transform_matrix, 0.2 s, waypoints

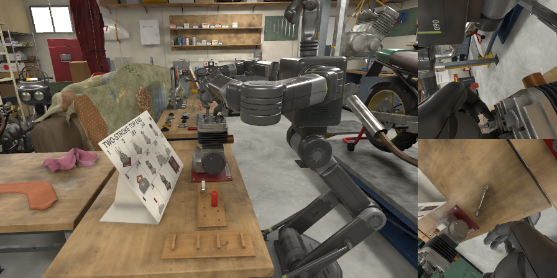R 411 -305 264, -26 97 0, 2 1 -100, 66, tips 15 6 124, 24 87 125, 6 88 126, -10 40 66, -21 39 59. L 351 3 248, 40 -63 -67, 87 48 7, 10, tips 15 -29 125, 15 -65 126, 6 -44 75, -10 -40 66, -21 -39 59. Base. Camera 364 1035 499, 3 -94 -33, -100 -3 -2
right matrix: 0.965 0.020 -0.261 0.411 0.261 0.007 0.965 -0.305 0.021 -1.000 0.002 0.264; gripper: 0.066; thumb: 0.015 0.006 0.124; index: 0.024 0.087 0.125; middle: 0.006 0.088 0.126; ring: -0.010 0.040 0.066; little: -0.021 0.039 0.059
left matrix: -0.280 0.873 0.400 0.351 0.613 0.483 -0.625 0.003 -0.739 0.070 -0.670 0.248; gripper: 0.010; thumb: 0.015 -0.029 0.125; index: 0.015 -0.065 0.126; middle: 0.006 -0.044 0.075; ring: -0.010 -0.040 0.066; little: -0.021 -0.039 0.059
base: 0.000 0.000 0.000

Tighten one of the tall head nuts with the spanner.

right matrix: 0.965 0.019 -0.261 0.411 0.261 0.007 0.965 -0.304 0.020 -1.000 0.002 0.264; thumb: 0.014 0.006 0.125; middle: 0.006 0.088 0.125; ring: -0.010 0.040 0.065
left matrix: -0.284 0.870 0.403 0.351 0.611 0.488 -0.623 0.003 -0.739 0.070 -0.670 0.248; gripper: 0.011; index: 0.016 -0.065 0.126; middle: 0.006 -0.043 0.074; little: -0.021 -0.040 0.059
